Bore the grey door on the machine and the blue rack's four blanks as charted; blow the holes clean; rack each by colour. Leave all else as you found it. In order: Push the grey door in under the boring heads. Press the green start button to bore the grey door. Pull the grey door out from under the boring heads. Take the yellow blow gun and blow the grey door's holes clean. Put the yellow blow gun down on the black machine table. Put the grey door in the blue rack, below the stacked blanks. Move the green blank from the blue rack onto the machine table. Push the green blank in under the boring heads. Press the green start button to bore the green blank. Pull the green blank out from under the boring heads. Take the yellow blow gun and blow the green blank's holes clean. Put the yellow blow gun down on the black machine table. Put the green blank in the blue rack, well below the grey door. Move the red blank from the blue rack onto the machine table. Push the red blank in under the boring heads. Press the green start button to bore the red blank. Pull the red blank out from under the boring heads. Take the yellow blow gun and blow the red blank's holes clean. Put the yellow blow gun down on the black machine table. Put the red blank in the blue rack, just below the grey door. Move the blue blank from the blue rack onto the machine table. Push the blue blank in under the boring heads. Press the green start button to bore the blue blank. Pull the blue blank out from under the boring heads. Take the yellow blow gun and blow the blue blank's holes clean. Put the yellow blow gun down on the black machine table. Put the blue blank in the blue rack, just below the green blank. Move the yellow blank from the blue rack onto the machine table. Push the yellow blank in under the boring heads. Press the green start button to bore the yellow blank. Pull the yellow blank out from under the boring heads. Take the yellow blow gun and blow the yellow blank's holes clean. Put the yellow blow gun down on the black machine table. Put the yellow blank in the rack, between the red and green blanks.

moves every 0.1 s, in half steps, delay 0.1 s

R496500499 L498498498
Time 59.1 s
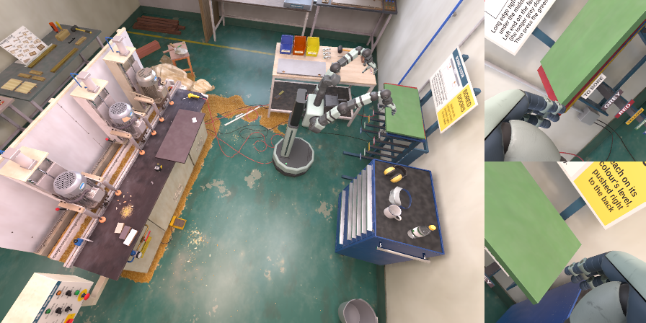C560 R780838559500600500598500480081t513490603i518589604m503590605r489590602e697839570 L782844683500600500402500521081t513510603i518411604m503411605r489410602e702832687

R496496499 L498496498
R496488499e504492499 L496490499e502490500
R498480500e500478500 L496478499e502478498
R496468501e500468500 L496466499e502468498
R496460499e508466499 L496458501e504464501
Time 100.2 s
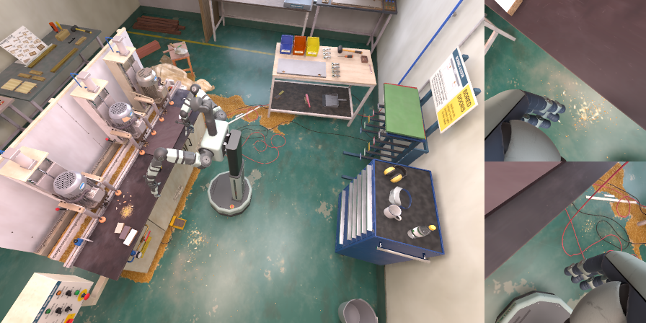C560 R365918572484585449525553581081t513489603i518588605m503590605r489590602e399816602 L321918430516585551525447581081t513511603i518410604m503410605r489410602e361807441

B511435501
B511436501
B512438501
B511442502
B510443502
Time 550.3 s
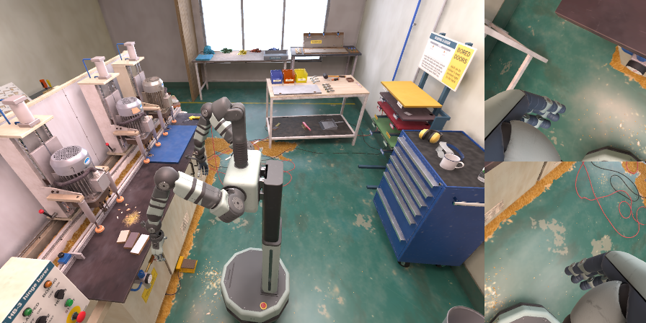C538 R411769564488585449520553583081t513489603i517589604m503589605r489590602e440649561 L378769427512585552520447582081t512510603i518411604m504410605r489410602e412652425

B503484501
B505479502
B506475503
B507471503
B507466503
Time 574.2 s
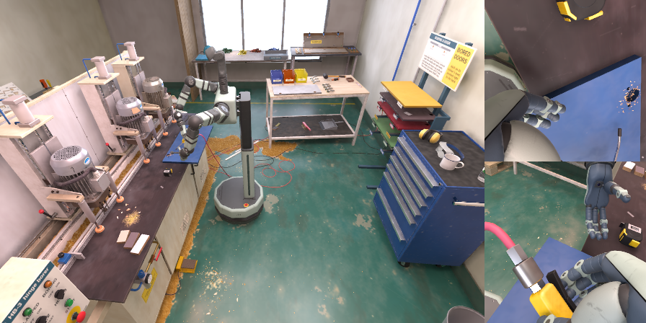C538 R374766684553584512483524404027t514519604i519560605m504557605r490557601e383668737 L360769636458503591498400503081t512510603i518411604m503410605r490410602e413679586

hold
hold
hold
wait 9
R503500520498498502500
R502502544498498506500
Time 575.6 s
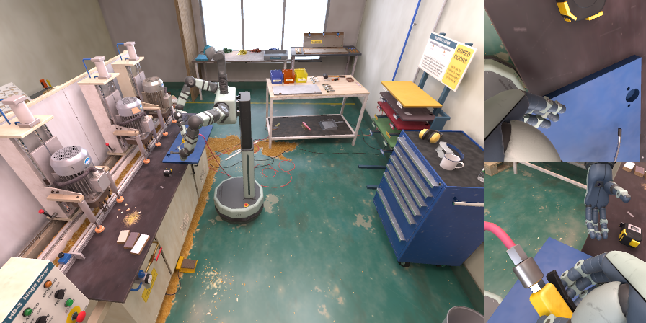C538 R374766684553584512483524404027t514519604i519560605m504557605r490557601e383668737 L360769636458503591498400503081t512510603i518411604m503410605r490410602e413679586

R503504578496498510500
R504504604494496512500
R507506622495496514500
R505508630495496514500
R505508630495496516500t503540480i498479492
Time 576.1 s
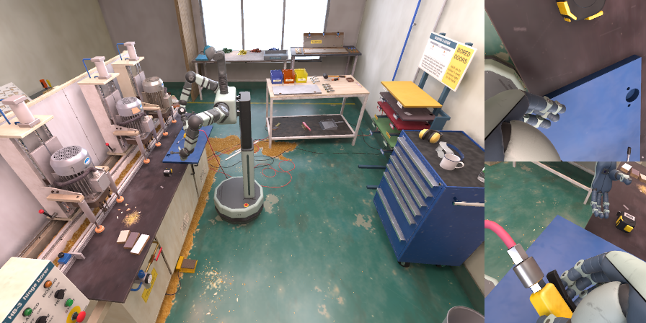C538 R374768706544589510483520403027t514519604i519560605m504557605r490557601e384662747 L360769636458503591498400503081t512510603i518411604m503410605r490410602e413679586

R505508628495496516500
R507508628495496516500
R507508628495494516500
R505510630497494514500t497538481i501476492r500495499
R505510630497496514500
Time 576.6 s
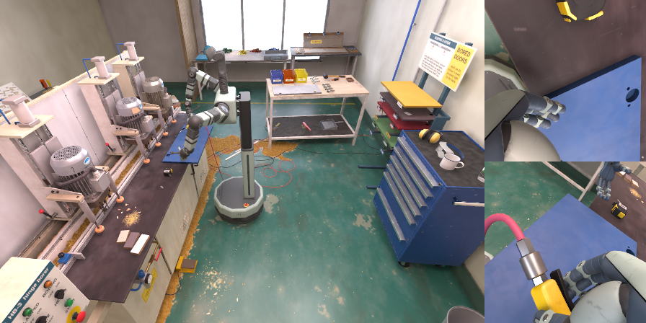C538 R375771744529595507483512402026t519521604i516562605m504557605r490554600e386659766 L360769636458503591498400503081t512510603i518411604m503410605r490410602e413679586

R505510630495496516500
R507510630495494516500
R507510632497494516500t495538481r501495498
R507508632497496516500
R505508628497496516500
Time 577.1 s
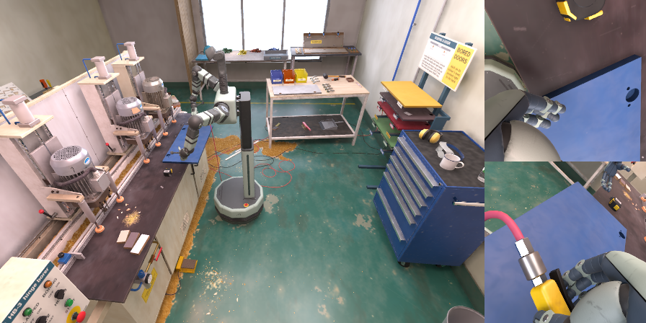C538 R376774779515599503484506401026t518520604i518562605m504557605r490555601e391663787 L360769636458503591498400503081t512510603i518411604m503410605r490410602e413679586

R505510628497494516500t494538481
R503514626497494514500
R498520614496496512500
R490530600498496510500
R481540583
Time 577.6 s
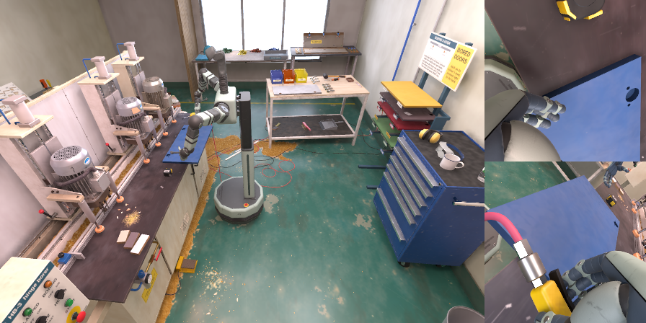C538 R375779812502600500486500401026t517520604i518561605m504557605r491555601e401675808 L360769636458503591498400503081t512510603i518411604m503410605r490410602e413679586

R473546569500498502500
R472548557t494539481
R480544543
R489538526
R494530512
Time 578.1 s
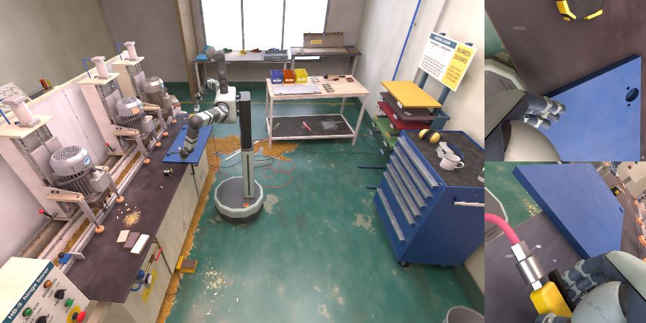C538 R370791828501600499487499401027t515520604i518561605m504557605r491556601e409700818 L360769636458504591498400503081t512510603i518411604m503410605r490410602e413679586

R498526502
R500518496i499478492r500494498
R500510496
R500504496
R502500496
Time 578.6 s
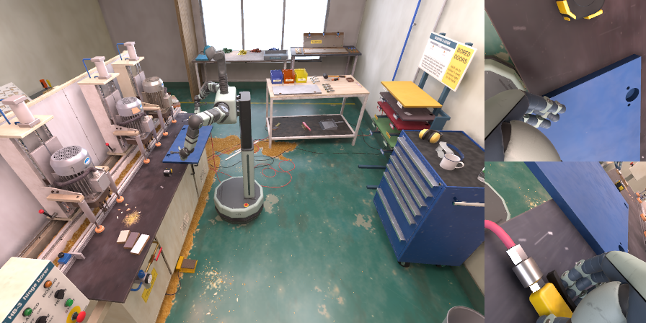C538 R369798830500600500487500401027t514519604i518560605m504557605r490556600e410709818 L360769636458503591498400503081t512510603i518411604m503410605r490410602e413679586

hold
hold
Rt497526491i499486496m500494498r500497499 Lt500492502i500503501m500503500r500503500
Rt499505499i500498500m500499500r500499500 Lt500489501i500506501m500506500r500507500
R502496498500500500500t500499500i500501500m500501500r500501500 L500500498500498500500t500486501i500509501m500509500r500509500
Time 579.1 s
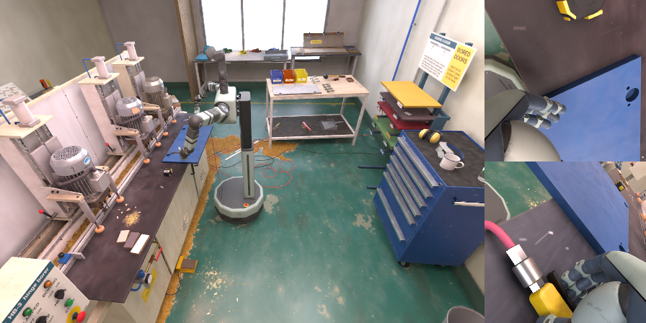C538 R369798830500600500487500401027t514519604i518561605m504557605r490556600e410709818 L360769636458503591498400503081t512507604i518412605m503412605r490412602e413679586

R502496498 Lt500488500i500510500m500510500r500510500
R502496498500500500500t496503499i501499499m500500499r500502500 L502498500500496500500t500489500i500510500m500511500r500511500
Rm500500499 L502498500t500495500i500510500m500511500r500511500
R504498498500500500500t496506499i501500500m500502500r500504500 L500500500500498502500t500494500i500510500m500511500r500511500
R504498498500502500500t496503499i500504500m500506500r500509501 L500500500500496502500t500495500i500501500m500501500r500504500
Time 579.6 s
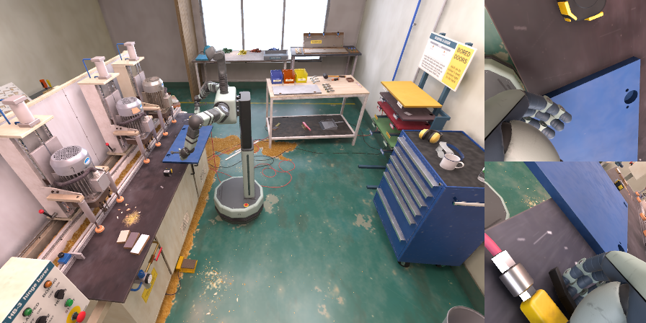C538 R369798830500600500486500401043t516508605i518566605m504561605r490559601e410709818 L360769636456504590498400503052t512491604i518427605m503426605r490427602e413679586

R502494498t497501500i500508500m500510500r500513501 Lt501480497i500508499m500503499r500503500
R502490498t497499500i500510500m500513499r500517501 L500498500500496500500t500499500i500503500m500503500r500502500
R502478498t498495500i500513499m499512499 L498500500500494500500t500496500i500504500m500503500r500503500
R502466498t500494500i499506500m499506500r500505500 L496500500502490502500t500507501m500503500
R502452492500504498500t501496500i499500500m500500501r500499500 L494500502502486502500
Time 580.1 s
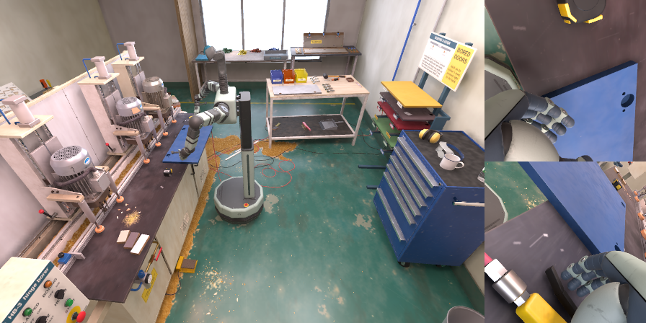C538 R369795829500600499486499401062t511505604i518582605m503578605r490579602e410707818 L359769637452503588499400503035t512482604i518435605m503433605r490434602e413680585

R497446484498514492500i500496500 L494500504500484502500m500502500
R491452468493532484500i500496500 L492502504500482502500
R484464451489550478500i500497500 L492502504502482502500
R480472439487566472500 L492500504502482502500
R477476433487574470500 L490500504500482502500
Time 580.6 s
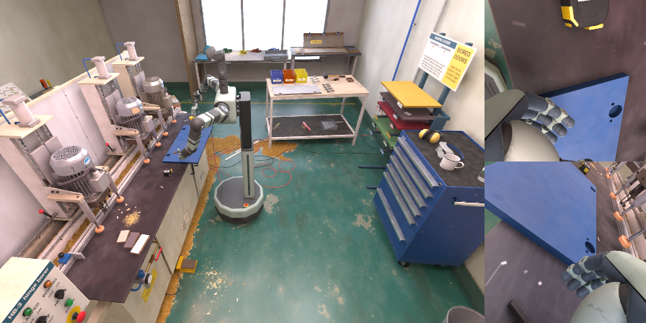C538 R366784821512599492457498410062t512502604i518577605m504577606r490577602e409693818 L356770638438501579500400501037t513485604i518436605m504435605r490435602e415682584

R477478431487576468500 L490500504500482502500
R477478433485576469500e516456499 L492502504502482502500
R477480433483578469500 L492502504502482502500
R479480433483578469500 L490500504500480502500
R482482441479574471500 L490500504500480502500
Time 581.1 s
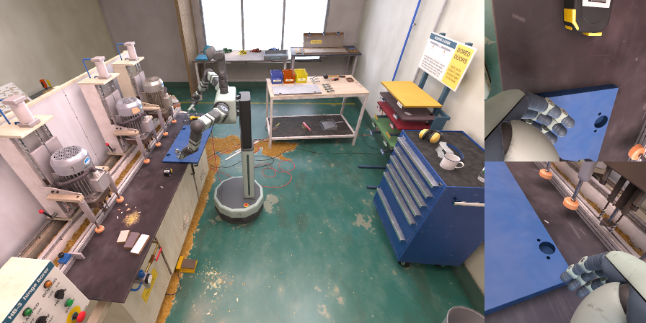C538 R360778801525590464408510461062t512502604i518577605m504577606r490577602e412680817 L352770639426499567502400500037t513485604i518436605m504435605r490435602e415686583

R482484447473574475500 L492500504500482502500
R484488453467574477500 L492500504500482502500
R486490456463572479500 L490500506502482504500
R488492458461572481500 L490500506502482504500
R486492456459574482500 L490502506500482502500
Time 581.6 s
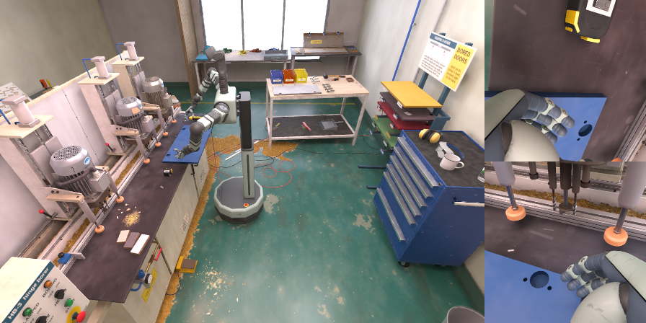C538 R354774787506569428407531522062t512502604i518577605m504576606r490577602e419678820 L349771640415497553504400500037t513485604i518436605m504435605r490435602e414690583

R488492456459574482500 L490502506500482502500
R490494456461572481500 L490500504502482502500
R490494456459572484500 L490500504502482502500
R490496458455570486500 L490500504500482502500
R491498466448566490500 L490500506500482502500
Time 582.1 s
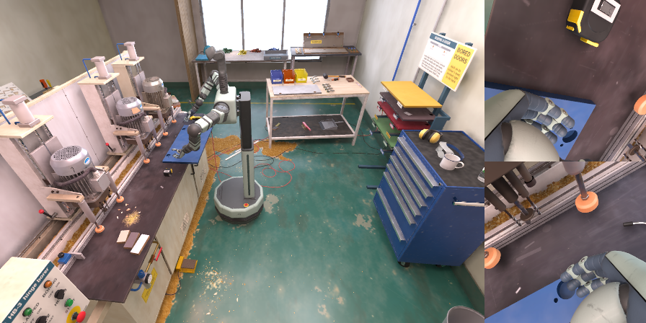C538 R349772774459541418445560558062t512502604i518577605m504576606r490577602e424685824 L345771641407495537506400500037t513485604i518436605m504435605r490435602e409694585

R491502472446562494500 L492500506500484502500
R491504474442564496500 L492500506500484502500
R491504474442562498500 L492500504502484502500
R491502472442560498500 L490500502502486502500
R489502470442562498500 L492502504500486502500
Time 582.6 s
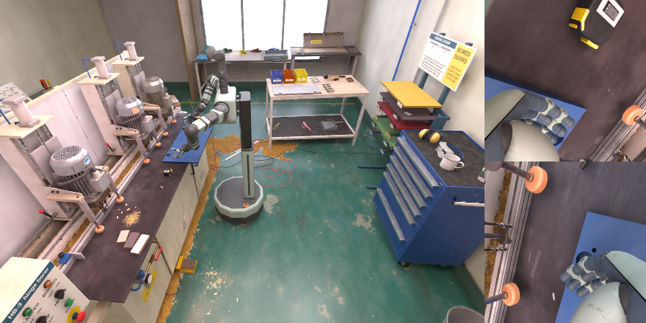C538 R345772768417507444480589540062t512502604i518577605m504576606r490577602e417695823 L342771642403493522507400500037t513485604i518436605m504435605r490435602e403697589

R489502472444558500500 L492502504500486502500
R491502474448552500500 L492500504500486502500
R495500480462540499500 L496498504500490502500
R498498488476526499500 L500498502500494502500
R500498494488512498500
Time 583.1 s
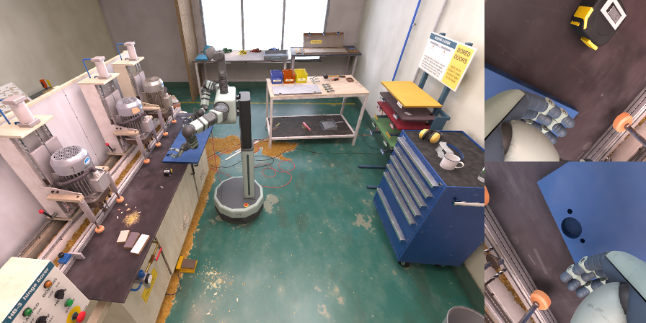C538 R341772763401492486491599505062t512502604i518577605m504576606r490577602e405704815 L339772642401492512508400500037t513485604i518436605m504435605r490435602e398700593

R502498498496504500500
hold
hold
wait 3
R504500502
hold
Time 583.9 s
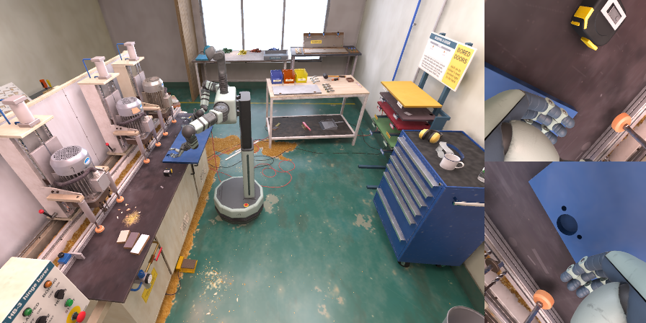C538 R341772762401492493492600500062t512502604i518577605m504576606r490577602e404705814 L339772642401492510508400500037t513485604i518436605m504435605r490435602e397700594

hold
hold
B497500499
B488501497
R504498500 B476501494
B463502492
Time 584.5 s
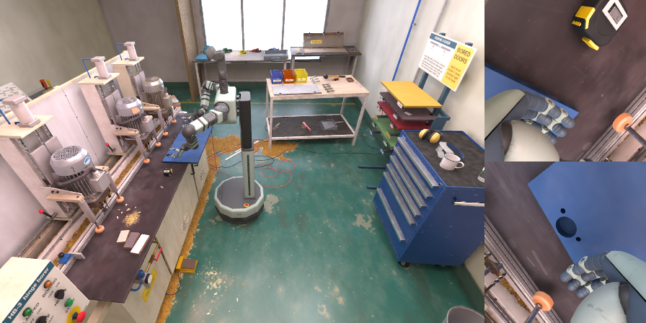C538 R342772763401492493492600500062t512502604i518577605m504576606r490577602e406705815 L340772643401492511508400500037t513485604i518436605m504435605r490435602e399700594

B453502489
B445503487
B439503486
B438503486
B439503485
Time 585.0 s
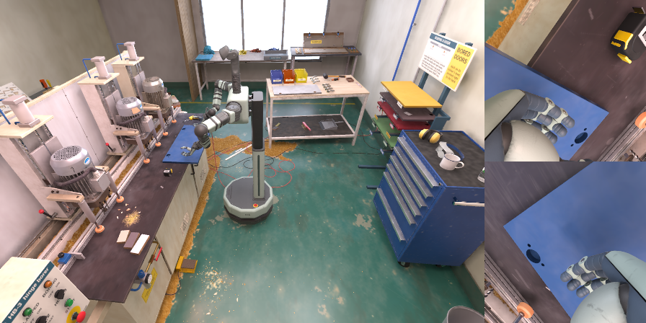C538 R372772766400492498492600501062t512502604i518577605m504576606r490577602e438705815 L365772646401492515509400500037t513485604i518436605m504435605r490435602e421700594

B441503486
B447503487
B455503489
B466502492
B477501495
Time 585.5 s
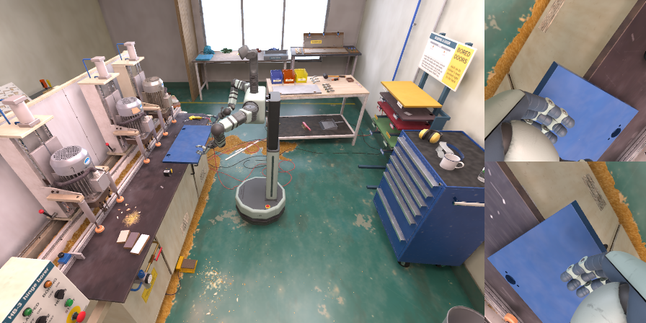C538 R407772768400492503492600501062t512502604i518577605m504576606r490577602e474705814 L393771649402491520509400500037t513485604i518436605m504435605r490435602e445700595

B490500497
hold
hold
hold
hold
